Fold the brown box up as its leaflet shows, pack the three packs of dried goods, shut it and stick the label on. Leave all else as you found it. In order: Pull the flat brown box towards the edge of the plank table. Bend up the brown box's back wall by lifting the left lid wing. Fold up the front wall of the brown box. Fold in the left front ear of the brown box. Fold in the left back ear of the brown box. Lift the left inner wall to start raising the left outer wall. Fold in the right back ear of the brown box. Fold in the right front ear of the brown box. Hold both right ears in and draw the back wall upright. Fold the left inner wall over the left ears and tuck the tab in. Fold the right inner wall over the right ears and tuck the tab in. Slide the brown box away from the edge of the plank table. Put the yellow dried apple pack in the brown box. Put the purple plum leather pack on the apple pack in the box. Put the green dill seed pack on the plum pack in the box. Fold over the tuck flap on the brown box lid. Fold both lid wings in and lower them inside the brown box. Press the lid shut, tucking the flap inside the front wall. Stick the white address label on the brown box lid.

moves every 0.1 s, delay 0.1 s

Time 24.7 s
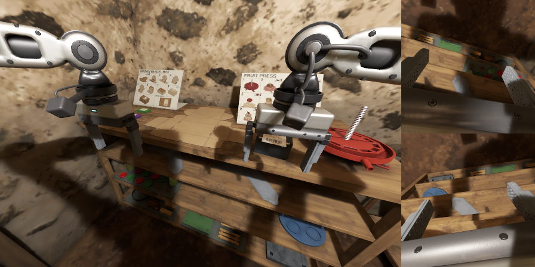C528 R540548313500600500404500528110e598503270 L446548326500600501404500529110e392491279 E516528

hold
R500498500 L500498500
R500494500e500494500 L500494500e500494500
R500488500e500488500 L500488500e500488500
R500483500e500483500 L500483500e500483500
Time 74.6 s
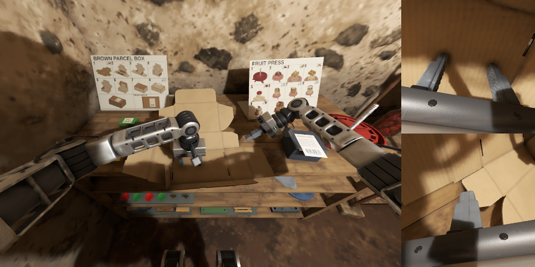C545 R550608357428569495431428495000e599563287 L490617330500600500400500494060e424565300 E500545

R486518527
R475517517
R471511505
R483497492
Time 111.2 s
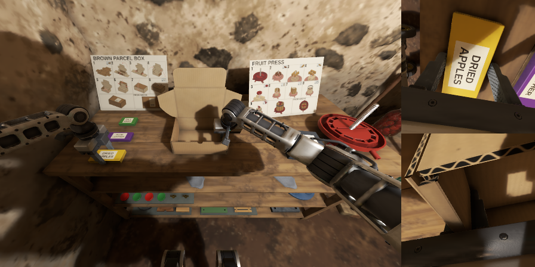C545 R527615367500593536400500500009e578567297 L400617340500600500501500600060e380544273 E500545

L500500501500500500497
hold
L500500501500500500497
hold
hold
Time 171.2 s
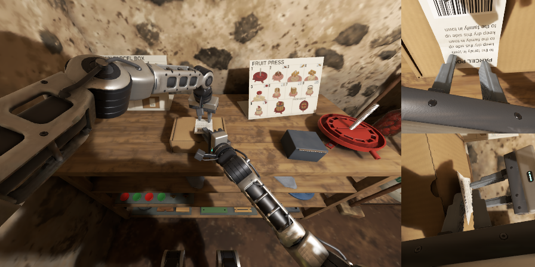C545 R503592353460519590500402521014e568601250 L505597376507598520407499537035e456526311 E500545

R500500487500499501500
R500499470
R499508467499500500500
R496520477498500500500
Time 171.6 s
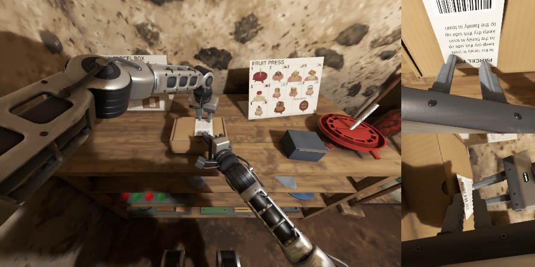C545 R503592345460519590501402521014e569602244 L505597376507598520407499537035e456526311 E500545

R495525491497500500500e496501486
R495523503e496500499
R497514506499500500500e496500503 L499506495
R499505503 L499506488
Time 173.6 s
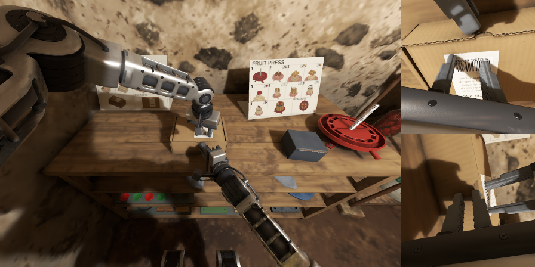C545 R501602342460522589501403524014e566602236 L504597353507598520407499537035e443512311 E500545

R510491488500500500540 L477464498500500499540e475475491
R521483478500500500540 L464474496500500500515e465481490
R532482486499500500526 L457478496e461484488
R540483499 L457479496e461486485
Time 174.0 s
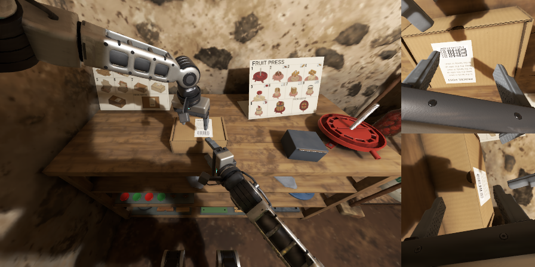C545 R507598336460522589501403524080e572601232 L492583352507598520407500536080e433503307 E500545

R544483506 L457481496e462489483
R544483506 L457481495e463490481
R544483506 L457480495e464492480
R544484506 L460481496e468495480
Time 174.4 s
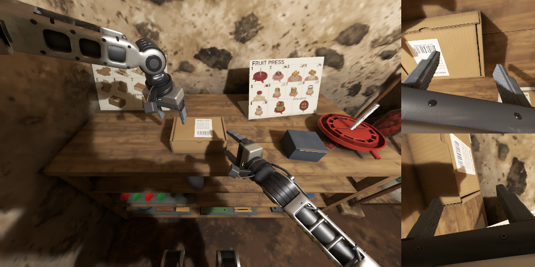C545 R527590338460522589501403525080e591594234 L472574350507598520407500536080e415498300 E500545

R544484506 L476489497
R540485506 L493497499
R525490504
hold
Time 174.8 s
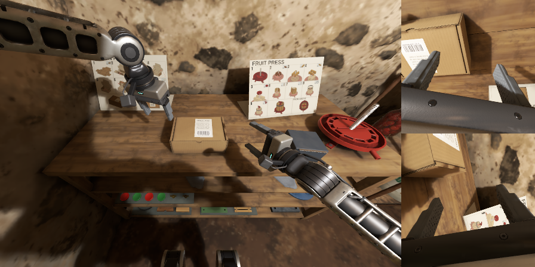C545 R545583340459522589501403525080e609580234 L464570349507598519407500536080e406496294 E500545

hold
hold
L500500500
hold
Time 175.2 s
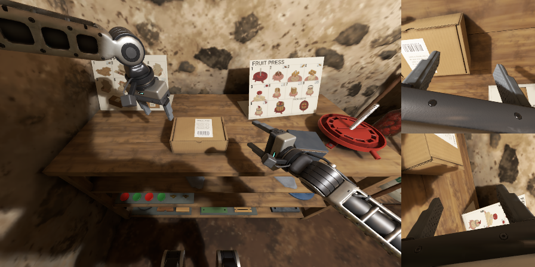C545 R545583340460522589501403525080e610578234 L464570349507598519407500536080e407496294 E500545

hold
hold
hold
hold
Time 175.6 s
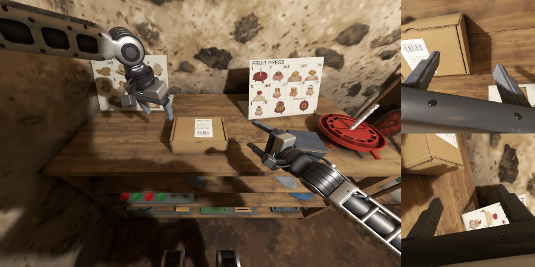C545 R545583340460522589501403525080e610578234 L464570349507598519407500536080e407496294 E500545

hold
hold
hold
hold
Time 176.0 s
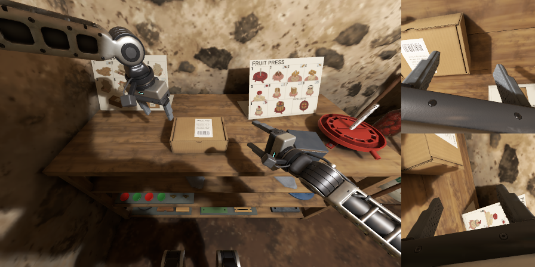C545 R545583340460522589501403525080e610578234 L464570349507598519407500536080e407496294 E500545

done
